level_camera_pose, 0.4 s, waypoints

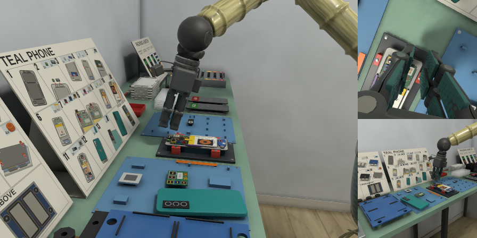R -13 267 738, -24 97 -3, -4 2 100, 20. Camera 338, 1 34 94, 100 -4 0
R497567435476597497496502600020

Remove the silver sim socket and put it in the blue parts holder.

R497569433479598503511500599020
